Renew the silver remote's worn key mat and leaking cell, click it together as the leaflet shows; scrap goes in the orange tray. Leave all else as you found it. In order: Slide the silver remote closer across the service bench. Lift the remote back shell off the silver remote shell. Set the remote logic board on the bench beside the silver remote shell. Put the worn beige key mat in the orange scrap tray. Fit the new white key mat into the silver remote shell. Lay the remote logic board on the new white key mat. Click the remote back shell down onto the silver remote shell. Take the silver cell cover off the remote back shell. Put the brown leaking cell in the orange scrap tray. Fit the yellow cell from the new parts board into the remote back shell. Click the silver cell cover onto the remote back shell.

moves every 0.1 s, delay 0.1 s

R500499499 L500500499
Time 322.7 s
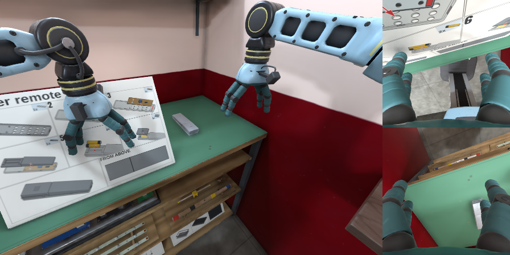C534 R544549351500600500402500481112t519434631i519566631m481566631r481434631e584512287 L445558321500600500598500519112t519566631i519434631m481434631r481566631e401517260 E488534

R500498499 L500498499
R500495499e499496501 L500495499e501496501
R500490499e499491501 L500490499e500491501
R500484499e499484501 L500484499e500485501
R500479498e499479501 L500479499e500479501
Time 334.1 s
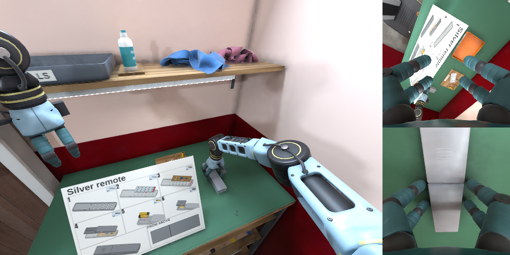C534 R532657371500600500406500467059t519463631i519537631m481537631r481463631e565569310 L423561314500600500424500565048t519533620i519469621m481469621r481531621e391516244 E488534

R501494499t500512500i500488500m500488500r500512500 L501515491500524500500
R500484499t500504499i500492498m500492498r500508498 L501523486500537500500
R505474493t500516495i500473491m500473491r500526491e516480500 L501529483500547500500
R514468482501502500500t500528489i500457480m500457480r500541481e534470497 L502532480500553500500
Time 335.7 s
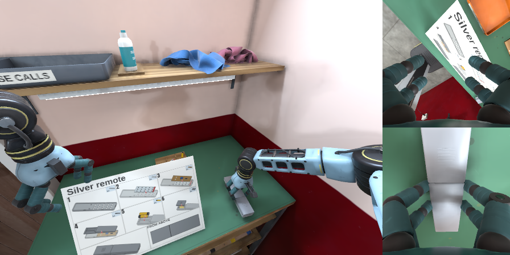C534 R555653342500600501402500479042t519471630i519530631m481530631r481471631e602559295 L424583302500600500533500594060t519538620i519462620m481462620r481538620e380530239 E488534

hold
hold
R497499500 B500500499
R494499500 B500498497
R490499501500499500500 B499497494
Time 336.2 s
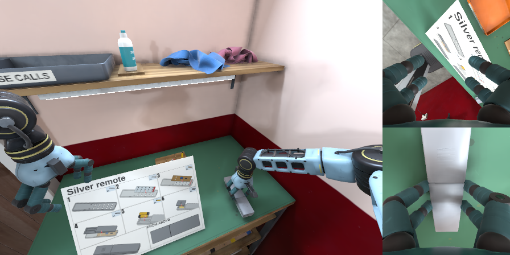C534 R555653342500600500402500478042t519471630i519530631m481530631r481471631e602559295 L424582302500600500533500594060t519538620i519462620m481462620r481538620e380530239 E488534

R487499503500498500500 B499496491
R482499504500497500500 B499495488
R477499505500496500500 B499493486
R472499505500496500500 B498492484
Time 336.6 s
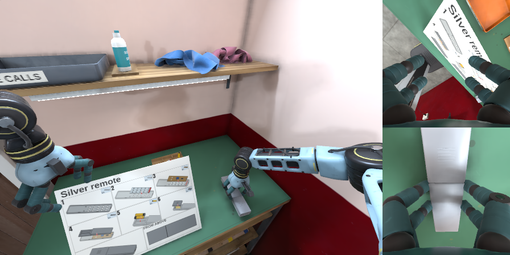C534 R551653344500600500403500477042t519471630i519530631m481530631r481471631e599559297 L424582302500600500533500594060t519538620i519462620m481462620r481538620e380530239 E488534

R469499506501495500500 B498491482
R465499505501495500500 B498491481
R463499505501495500500e471502516 B498490479
R459498505500494500500e468502516 Le502497501 B498490478
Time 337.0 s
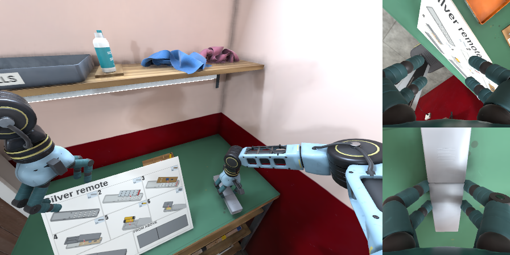C534 R542653346500600500404500472042t519471630i519530631m481530631r481471631e592560302 L424582302500600500533500594060t519538620i519462620m481462620r481538620e380530239 E488534

R458498505500494501500e466501515 B497489477
R457498505500493501500 B497489476
R457499503500494501500 B497489476
R457499502500494500500 B498489477
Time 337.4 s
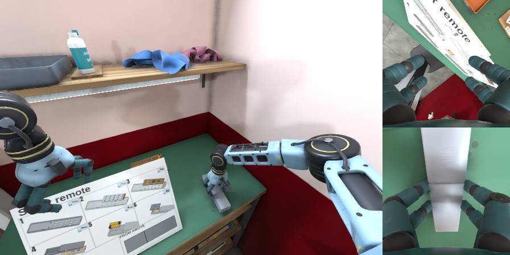C534 R529653348500600500406500466042t519471630i519530631m481530631r481471631e582561307 L424583302500600500533500594060t519538620i519462620m481462620r481538620e381530239 E488534

R457499502501494500500 B498489478
R458499502501494500500 B498490478
R460499500501494500500 B498490479
R463498499500495501500 B498491481
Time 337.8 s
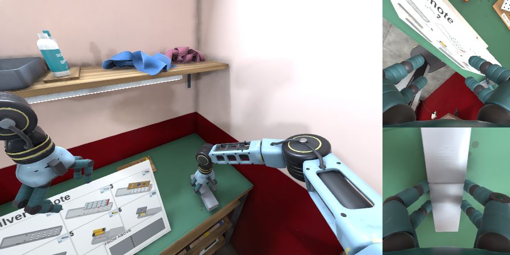C534 R515653349500600500409500459042t519471630i519530631m481530631r481471631e571563310 L424583302500600500533500594060t519538620i519462620m481462620r481538620e381530239 E488534

R467499499500495501500 B498492483
R471499498500496501500 B498493485
R474499498501496500500e475503501 B499494487
R479499498e480502500 B499495490
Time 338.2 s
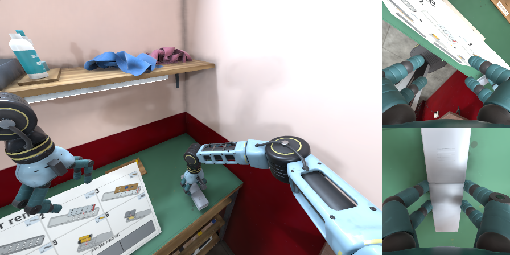C534 R503653350500600500411499454042t519471630i519530631m481530631r481471631e561566311 L424583302500600500533500594060t519538620i519462620m481462620r481538620e381530239 E488534

R484499499501498500500e483500500 B499496492
R489498499 B499498495
hold
R496499498500499500500 B501500499
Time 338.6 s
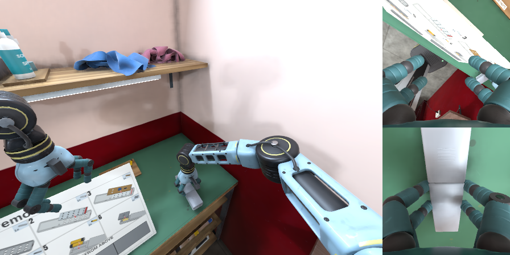C534 R497653350500600500412500452042t519471630i519530631m481530631r481471631e556566311 L424582302500600500533500594060t519538620i519462620m481462620r481538620e381529239 E488534

R495499497 B502499497
R492499496500498500500 B502498494
R489499495500498500500 B503497491
R486499492500497500500 B504497488
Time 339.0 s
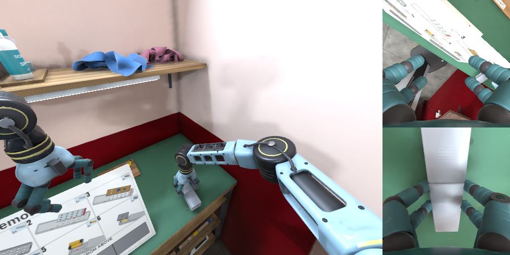C534 R496653349500600500413500451042t519471630i519530631m481530631r481471631e555566311 L424583302500600500533500594060t519538620i519462620m481462620r481538620e381529239 E488534

R482499491500497500500 B505496486
R478499489500496501500 B505495484
R476499488500495501500 B506495482
R474499486500495501500 B507495480
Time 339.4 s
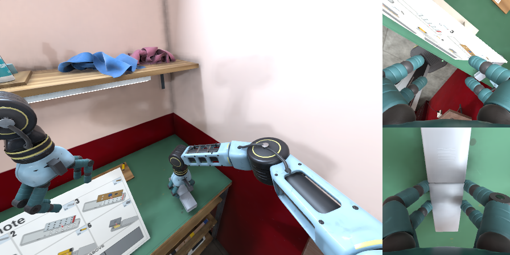C534 R490653347500600500415500448042t519471630i519530631m481530631r481471631e550567311 L424583302500600500533500594060t519538620i519462620m481462620r481538620e381529239 E488534

R472499484500494500500 B507494479
R470499483500494500500 B507493478
R469499481500494500500 B508493477
R468499481500494500500e471503491 B508494476
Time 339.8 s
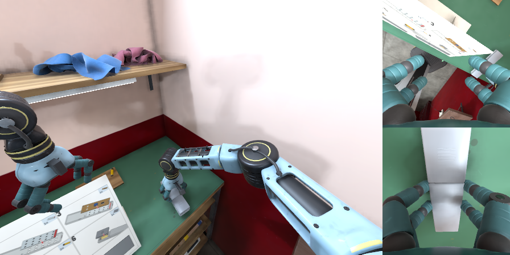C534 R481653343500600500418500443042t519471630i519530631m481530631r481471631e544568309 L424583302500600500533500594060t519538620i519462620m481462620r481538620e381529239 E488534

R468499480500494500500e472501490 B508494476
R468499480500494501500 B508493476
R469498480500494501500 B508493477
R472499480500494501500 B507494478
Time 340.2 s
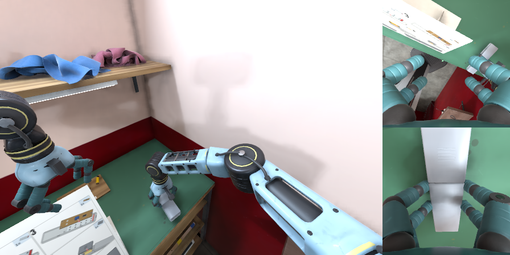C534 R470653337500600500422500437042t519471630i519530631m481530631r481471631e535569307 L424583302500600500533500594060t519538620i519462620m481462620r481538620e381529239 E488534

R473499480501494500500 B507495480
R475499481501495500500 B506495481
R477499482500495500500 B506495483
R481499483500496500500 B505495485
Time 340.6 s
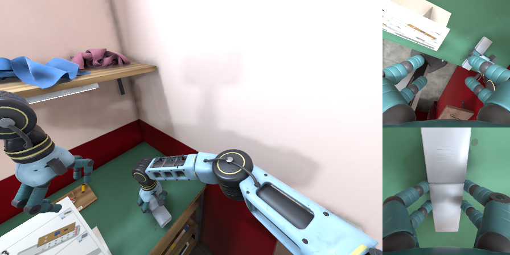C534 R460653331500600500426500432042t519471630i519530631m481530631r481471631e527570303 L424583302500600500533500594060t519538620i519462620m481462620r481538620e381529239 E488534

R484498485500496501500 B505496487
R487498488 B504497489
R490499490500498501500 B503498492
R493499493 B501499495
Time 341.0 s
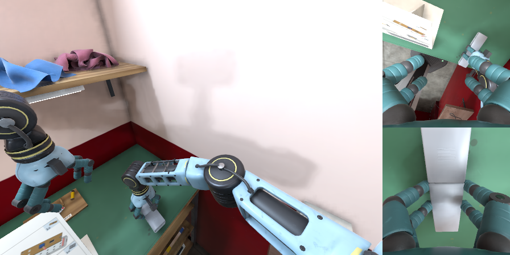C534 R454653327499600500429500429042t519471630i519530631m481530631r481471631e522572300 L424583302500600500533500594060t519538620i519462620m481462620r481538620e381529239 E488534

R496499495500499500500
hold
hold
hold
